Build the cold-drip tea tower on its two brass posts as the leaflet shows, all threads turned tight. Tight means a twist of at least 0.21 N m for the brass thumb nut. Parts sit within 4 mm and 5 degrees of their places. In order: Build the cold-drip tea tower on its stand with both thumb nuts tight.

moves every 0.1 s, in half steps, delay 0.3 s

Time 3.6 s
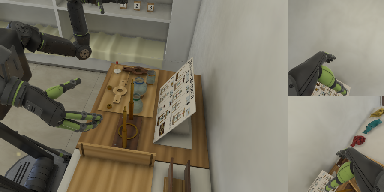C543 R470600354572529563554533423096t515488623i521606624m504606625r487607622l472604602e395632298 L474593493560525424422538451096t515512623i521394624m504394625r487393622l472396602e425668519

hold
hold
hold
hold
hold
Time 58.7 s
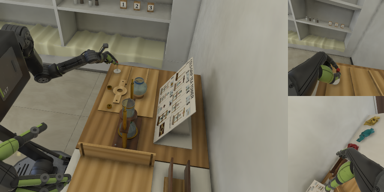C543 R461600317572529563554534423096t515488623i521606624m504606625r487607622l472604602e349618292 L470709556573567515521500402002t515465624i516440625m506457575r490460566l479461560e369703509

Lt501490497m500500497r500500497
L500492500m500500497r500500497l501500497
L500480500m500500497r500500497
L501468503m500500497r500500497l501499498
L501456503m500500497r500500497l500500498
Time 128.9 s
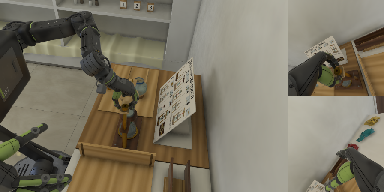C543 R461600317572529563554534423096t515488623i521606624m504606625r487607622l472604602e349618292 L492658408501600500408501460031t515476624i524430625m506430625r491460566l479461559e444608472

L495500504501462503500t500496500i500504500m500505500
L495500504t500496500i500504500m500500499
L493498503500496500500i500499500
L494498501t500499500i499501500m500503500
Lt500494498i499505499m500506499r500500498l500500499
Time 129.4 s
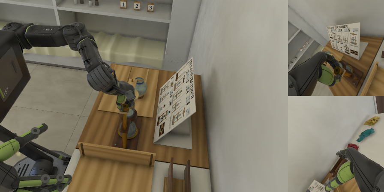C543 R461600317572529563554534423096t515488623i521606624m504606625r487607622l472604602e349618292 L492658408500600501443501418023t515472624i524434625m506434626r491460566l479461559e442611455

L498498503500508500500t501489497i499508498m500508498r500500497l500500497
L498498503500522500500t501482494i498511497m500510496e503488518
L497498501500534500500t501480493i498512496m500510495r499500497l501500497
L497496501500540500500t501479493m500511496r499500497
L497496501498542499500r500500497l501499498
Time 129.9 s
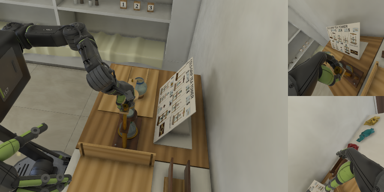C543 R461600317572529563554534423096t515488623i521606624m504606625r487607622l472604602e349618292 L492658408500600501438501422019t516470624i524435625m506437625r491460563l479461557e442610457

L497496501498542499500i498512497r500499497l500500498
L497496501500540500500l500500498
L497496501500540500500r500499497l500500498
L497496501499542502500t502478492m500512495l500499498
L499496502499542502500i498513496r500499498e501496539
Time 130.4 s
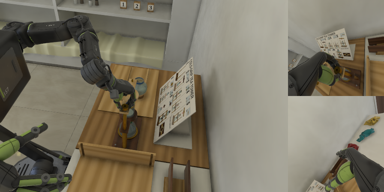C543 R461600317572529563554534423096t515488623i521606624m504606625r487607622l472604602e349618292 L492658408501600501413501451019t515469624i524435626m506437625r490459559l479460554e444609469

L497496501498542499500t502475490i498514495m499513494l500499499
L497496501498540499500t503472488i497515494m499515493r499499499l500499499
L498496499500540500500t503471488i497516495r499499499
L500494500500542500500
L497494501498542499500
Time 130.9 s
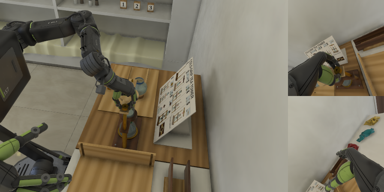C543 R461600317572529563554534423096t515488623i521606624m504606625r487607622l472604602e349618292 L492658409500600501401500488018t516469624i524436625m505437625r490458556l478459551e445609480

L497494501498540499500
L498494499500540500500e498508529
L498494499499542502500
L498494499497536501500
L498494499498526499500
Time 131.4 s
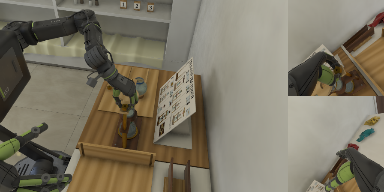C543 R461600317572529563554534423096t515488623i521606624m504606625r487607622l472604602e349618292 L492658409500600501404500527018t517469624i524436626m505438625r490457556l478458551e445611489

L497494498500518500500t498471487r500499500
L497494498500514500500
L497494498498514499500
L497494498498514499500
L497494498499516502500t496471488i497516494e500498500
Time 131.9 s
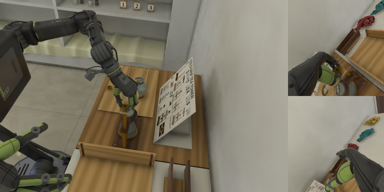C543 R461600317572529563554534423096t515488623i521606624m504606625r487607622l472604602e349618292 L492658409500600502412499548017t519469624i524436626m505439625r490457556l478458551e445614493

L498494496499516502500
L497494498498514499500
L497494498498514499500t495471488m501512494
L497494498500514500500
L497494498499514502500
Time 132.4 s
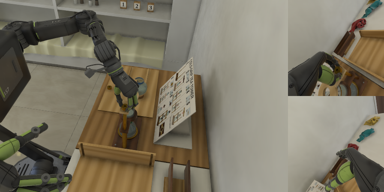C543 R461600317572529563554534423096t515488623i521606624m504606625r487607622l472604602e349618292 L492658409501600501419500559017t519469624i524436625m505439625r490457556l478458551e444615495

L495494497497516501500t493471488
L497498501500496500500
hold
hold
hold
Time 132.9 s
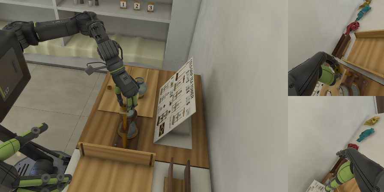C543 R461600317572529563554534423096t515488623i521606624m504606625r487607622l472604602e349618292 L492658409500600501425500567017t519469624i524436625m505439625r490457556l478458551e445616495

hold
Lt496484495i499508498m500507497
Lt499498500i500501500m500501500
Lt500502500i500498500m500498500
L496498502t499503500i500496500m500496500
Lt498506500i499493500m500491500r500501502l500501501
Lt497506500i500495500m501492500r500502503l500501504
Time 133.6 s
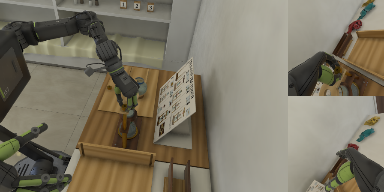C543 R461600317572529563554534423096t515488623i521606624m504606625r487607622l472604602e349618292 L492658409500600502423499563019t519471624i524435626m505438625r490457556l478458551e445616495

Lt498504500i500498500m501495500r500502507l500501503
Lt498501500m501499500r500500504l501501505
Lr500500503
Lr500500502l500500503
Lr500500502l500500502
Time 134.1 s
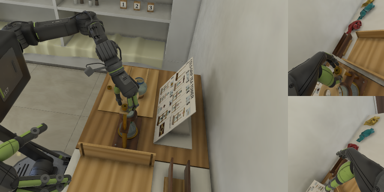C543 R461600317572529563554534423096t515488623i521606624m504606625r487607622l472604602e349618292 L492658409500600502423499564034t516478624i524429626m506428625r490459561l478460554e445616495

Lr500500502
hold
L497496501498492499500t500497500i500502500m500501500r500501501l501501501
L498494499498478499500t500492499i499505499m500503499r500501499l501500499
L496494500498458499500t500499500i500501500m500501500r500501501l501500501
L496496500498434499500i500499500l500500501
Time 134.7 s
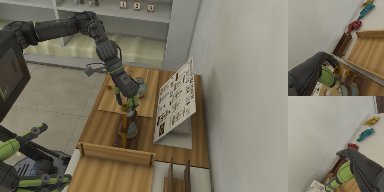C543 R461600317572529563554534423096t515488623i521606624m504606625r487607622l472604602e349618292 L492658409500600501422499563034t515478624i524429626m507429625r490459565l478460559e445615495

L496498500500416500500e500470443
L497498501500410500500
L499498502500420500500t500495500i500505500m500505500
L498500503500442500500
L498500503500464500500t500495500i500505500m500505500e497490460
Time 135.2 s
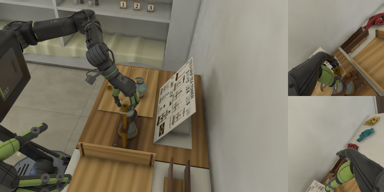C543 R461600317572529563554534423096t515488623i521606624m504606625r487607622l472604602e349618292 L492658408501600500401500511030t515476624i524430625m507430625r490460566l478461560e445609484

Lt500496500i500505500m499500500
Lt500496499i500502499m500503499
L496498502501500498500t501483494i499507497m500509496r500499498l501500498
Lt502478492i498511496m500512495r500500497
L498496503500500500500r500500497l501500497
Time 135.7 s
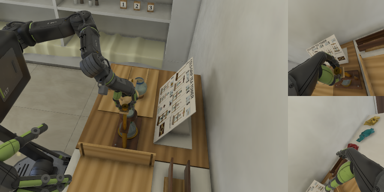C543 R461600317572529563554534423096t515488623i521606624m504606625r487607622l472604602e349619292 L492658408501600500404501473022t515471625i524436626m506433626r490460566l478461560e444608476

L498496503500506500500m499512496r500500497
L498496503500520500500r500500497l501500497
L498496503499530502500t502479493r500500497
L498496503499534502500
L499496502500534500500t500479493r500499497l500500498
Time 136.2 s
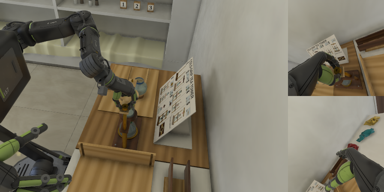C543 R461600317572529563554534423096t515488623i521606624m504606625r487607622l472604602e349619292 L492658408501600501403501477019t516469624i524437625m506435625r490460562l479461556e444608478

L499496502500534500500
L497496501500534500500t497476491i498512496m500511495r500499498l500499498
L497496501500534500500t496473489i498514496m500512495r500499498
L498496503498534499500t496471487i498515495m500513494l500499499
L498496503498536499500t495471487r499499499l500499499
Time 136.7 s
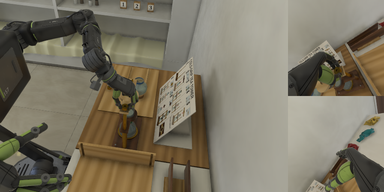C543 R461600317572529563554534423096t515488623i521606624m504606625r487607622l472604602e349619292 L492658408500600501400500509017t520469624i524437625m506437625r490459558l479461553e445610485

L499496502500532500500t493471487r499499499e498504518
L498498503500498500500t491472488r500498499l500499499
L498498503
Lt490472488
hold
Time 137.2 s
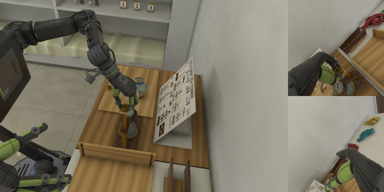C543 R461600317572529563554534423096t515488623i521606624m504606625r487607622l472604602e349619292 L492658408500600501407500536016t523468624i524437625m505438624r490458556l478459551e445612491

Lt490472488
Lt495475490i497513495m500511495
Lt495488496i499506498m501505498
Lt500501500i500499500m500499500
Lt500502500i500497500m500497500
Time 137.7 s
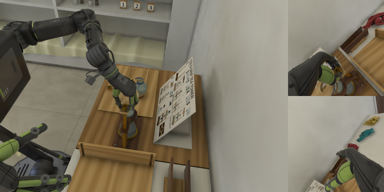C543 R461600317572529563554534423096t515488623i521606624m504606625r487607622l472604602e349619292 L492658408501600501405500530016t522468624i525437625m505437625r490457556l478458551e445611489

Lt499504500i500496500m500495500
Lt496508500i500493500m500493500r500501502l500501501
Lt493508500i499495500m501495500r500502506l500502505
Lt494505500r500501504l500501504
Lt496501500r500503504l501501506
Lr500502504
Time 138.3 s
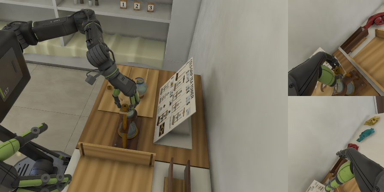C543 R461600317572529563554534423096t515488623i521606624m504606625r487607622l472604602e349619292 L492658409501600501405500530030t520475624i525430625m505430625r490457557l478459551e445611490

Ll501501504
hold
Lr500500502l500500501
Lt500499500i500501500m500501500r500499502
L497496501500490500500t500496500
L497496501498474499500t500500501m500500501
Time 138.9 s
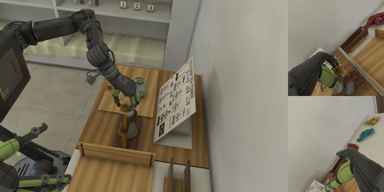C543 R461600317572529563554534423096t515488623i521606624m504606625r487607622l472604602e349619292 L492658408501600501405500530034t515478624i524429625m506429625r490460565l479461560e445611490

L497496501500454500500t500495500i499503500m500502500l500500499
L497496501500436500500t499500500i500501500m500501500l501500500
L497498501500438500500t500495500i500504500m500505500l501500500
L496500502500452500500t500496500i500504500
L498498503500472500500t500496500i500504500m500505500
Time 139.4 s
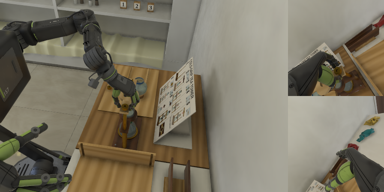C543 R461600317572529563554534423096t515488623i521606624m504606625r487607622l472604602e349619292 L492658408500600500400500497028t515474624i523432625m506431625r490460566l479461559e445609482

L498498503500490500500t500496500i500504500m501500500
Lt500496499i500501500m500502499
Lt502484495i499506498m500508497r500500498l500500498
Lt502477491i498510496m499512495r500500497
L498498503500510500500t502479492l500500497
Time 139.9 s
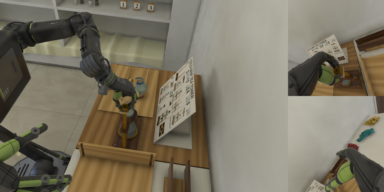C543 R461600317572529563554534423096t515488623i521606624m504606625r487607622l472604602e349619292 L492658408501600500403501474021t515470624i524435625m506433626r490460566l479461559e445609476

L498496503500524500500t502478492i498511497m499513495r500500497
L498496503500532500500t502478492r499500497l501500498
L498496503500534500500t501479493m500512496r499500497l501499498
L498496503500534500500r500500497l500499498
L499496502500534500500t498478492l500500498e498500525
L499496502498534499500t497475490i499513495m501511495r500499497l500500498
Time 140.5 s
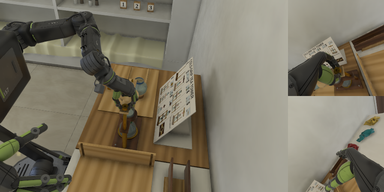C543 R461600317572529563554534423096t515488623i521606624m504606625r487607622l472604602e349619292 L492658408500600501400500492018t517469624i523436625m505435625r490460561l479461555e445610481

L499496502498534499500t496472489i499515495m501512495l500499498
L498496503500528500500t496471487m500513494
L498496503500518500500t494471487r500499499l500499499
L499496502500512500500l500499499
L499496502498512499500t492472488r500499499
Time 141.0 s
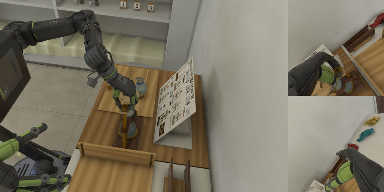C543 R461600317572529563554534423096t515488623i521606624m504606625r487607622l472604602e349619292 L492658408500600501403500523016t522468624i524437625m506437625r490459557l479459552e445612488

L500496504498512499500
L500496504500512500500
L501496503500512500500t490472487m501513494r499499499
L501496503500512500500
L500496504500512500500
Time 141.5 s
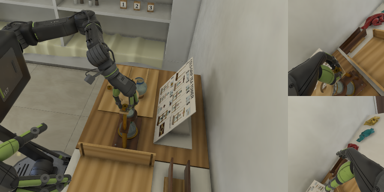C543 R461600317572529563554534423096t515488623i521606624m504606625r487607622l472604602e349619292 L492658408501600501406500534015t522467624i525438625m504437625r490458556l478458551e445613490

L499498502500496500500t488473487
hold
Lt487473487m502514494
hold
hold
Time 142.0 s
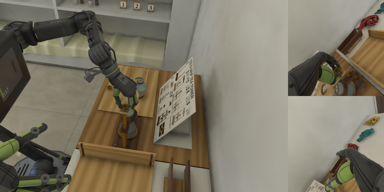C543 R461600317572529563554534423096t515488623i521606624m504606625r487607622l472604602e349619292 L492658408501600501407500538014t522467623i525439625m504436625r490457556l478458551e445613491

L498498503t492484494i498507498m501508497
Lt499498500i500501500m500501500
Lt500502500i500498500m499498500
Lt499503500i500496500m499496500
Lt497508500i500493500m500493500r500501502l500501501
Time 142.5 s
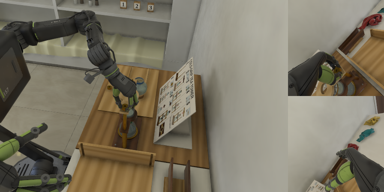C543 R461600317572529563554534423096t515488623i521606624m504606625r487607622l472604602e349619292 L492658408501600501407500537015t522467624i525438625m505436625r490457556l478458551e445613491

Lt494509500i499492500m501493500r500502504l500502504
Lt494507500i499495500m502498500r500501503l501503504
Lt496502500r500501506l501501505
hold
Lr500500504l500500503
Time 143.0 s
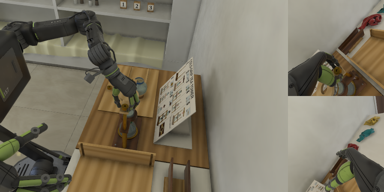C543 R461600317572529563554534423096t515488623i521606624m504606625r487607622l472604602e349619292 L492658408501600501407500538031t520475624i525431625m505429625r490458558l478459553e445613491

Lt499499500
Lr500500502l500500502
Ll501500501
L497488505t500504500i500496500m500496500
L494468513500498500500
L490460534500492500500
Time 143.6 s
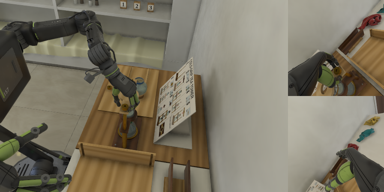C543 R461600317572529563554534423096t515488623i521606624m504606625r487607622l472604602e349619292 L492658408500600501407500538033t515477624i524429625m506429625r490459565l478461559e445613491

L479472567498486499500
L469486594498480499500e477486578
L464496605500478500500e471492583
L464504605500476500500t500503500i500497500m500497500e468500579
L468514603502476501500e465506577
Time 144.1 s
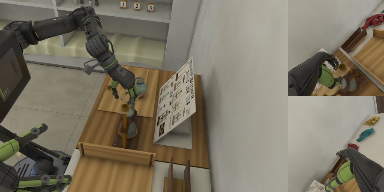C543 R461600316572528563554534423096t515488623i521606624m504606625r487607622l472604602e349619292 L489652415501600501405500533041t515481624i524425625m506425625r490459566l479461559e443611498

L472524600502476501500e463512573
L474536600501476503500e460518570
L480542599499476502500
L485550597500476500500
L490556593500476500500
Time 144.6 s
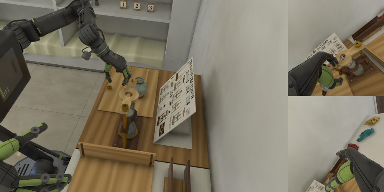C543 R461600317572529563554534423096t515488623i521606624m504606625r487607622l472604602e349619292 L480656446501600501400501509046t515484624i524422625m506423625r490459566l479461559e431612524

L494562588502476501500
L496566585502476501500e462532542
Re500500500 L495570582500476500500e459528538
L493570581500476500500
L490572579500476500500
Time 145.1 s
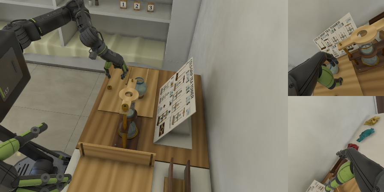C543 R461600317572529563554534423096t515488623i521606624m504606625r487607622l472604602e349618292 L477671471500600501401500486046t515484624i524422625m506423625r490459566l479461559e419622539

L487572577501476498500
L479572577501476498500
L473570575500476500500
L468568572500476500500
L464560565500480500500
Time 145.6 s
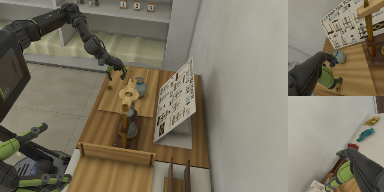C543 R461600317572529563554534423096t515488623i521606624m504606625r487607622l472604602e349619292 L475691493500600501407501464047t515484624i524422625m506423625r490459566l479461559e408630548

L463550555500482500500e467506515
L469538542501486498500
L476526530501490498500
L483520520500494500500
L493514507
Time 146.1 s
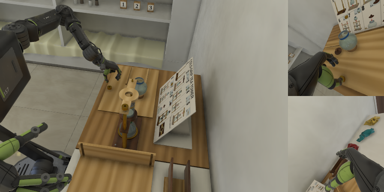C543 R461600317572529563554534423096t515488623i521606624m504606625r487607622l472604602e349619292 L466708510500600500416501446047t515484624i524422625m506423625r490459566l479461559e398634553

L498510503
L500506500
L500502500
hold
hold
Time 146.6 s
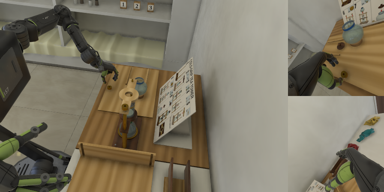C543 R461600317572529563554534423096t515488623i521606624m504606625r487607622l472604602e349619292 L463713514501600500418501443047t515484624i524422625m506423625r490459566l479461559e396635553

hold
hold
L501498498
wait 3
L497510498499500502500
L493520496
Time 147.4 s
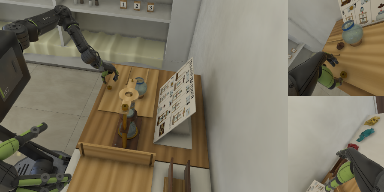C543 R461600317572529563554534423096t515488623i521606624m504606625r487607622l472604602e349619292 L464713513501600501418501443047t515484624i524422625m506423625r490459566l479461559e397635553

L492520497
L494514498
L496508500
L498506499
L500502500
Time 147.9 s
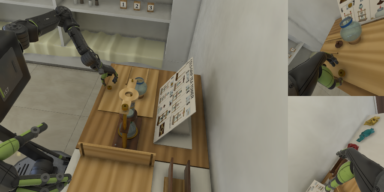C543 R461600317572529563554534423096t515488623i521606624m504606625r487607622l472604602e349619292 L463717513500600500418500443047t515484624i524422625m506423625r490459566l479461559e398636552

hold
hold
L499512502
L499524502
L499528502
L499526502502500501500t500497500i500504500m500504500
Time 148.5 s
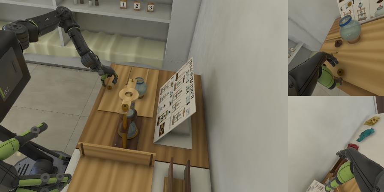C543 R461600317572529563554534423096t515488623i521606624m504606625r487607622l472604602e349619292 L463718512500600500418500443047t515484624i524422625m506423625r490459566l479461559e399637552

L497520501t500495500i499502500m500502500
L497516501t500497500i500503500m500503500
Lt500495500i500502500m500502500
Lt500501500i500499500m501500500
Lt501493499i499503500m500503499r500500499l500500499
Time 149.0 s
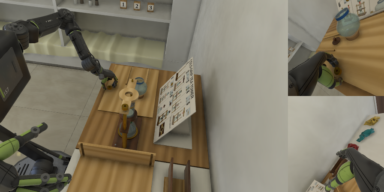C543 R461600317572529563554534423096t515488623i521606624m504606625r487607622l472604602e349619292 L462725513499600501418500443041t515481624i524425625m506425625r490459566l479461559e401639551

Lt501486497i499506499m500507498r500500497l500500497
Lt502482496i499509499m499509498l501500497
Lt501486497i500508499m500507499r500500497l501499497
Lt500493499m500506499r500500497
Lt500495499m500505499l500500498
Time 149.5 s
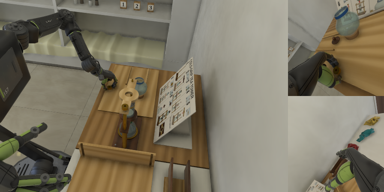C543 R461600317572529563554534423096t515488623i521606624m504606625r487607622l472604602e349619292 L462726513499600501418500443025t516470622i523430625m506431624r490459564l479461557e401640551

L500494500t500496499i500503499m500504499r500499497l500500498
L500482500t500493499i499504500m500505499l500499498
L499466502r500499497l500499498
L499454502t500492498m500505499l500499498
L499454502t500490498i500505499m500506499r500499498
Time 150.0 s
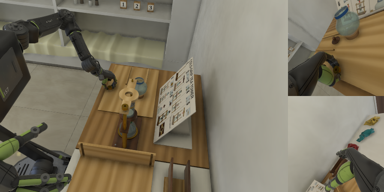C543 R461600317572529563554534423096t515488623i521606624m504606625r487607622l472604602e349619292 L462725513499600501418500443022t516469623i524432624m506433624r490459559l479460554e400639551

L500464500t500489497i500506498m500507498l500499499
L499480502t500487496i500507498m500508497r500499499
Lt501485495i499507498m499509497
L500496500i499507498
Lt501484495i499508498m499509497
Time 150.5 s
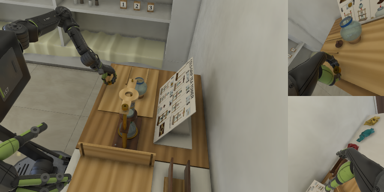C543 R461600317572529563554534423096t515488623i521606624m504606625r487607622l472604602e349619292 L462715513499600501418500443021t516469624i524433625m507434625r490458556l478458551e397636553

Lm500509497
L504488493500498500500e512490496
L511470479500492500500
L522448462500486500500
L529434447501484503500
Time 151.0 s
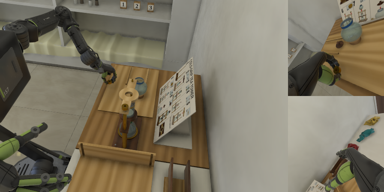C543 R461600317572529563554534423096t515488623i521606624m504606625r487607622l472604602e349618292 L462715513499600501418500443020t516468624i524433625m506434625r490457556l478458551e398635552

L533422440501482503500
L533418440500480500500
L533418440500480500500e571472452
L533420440501480503500e569468444
L532420442501480503500e565464439
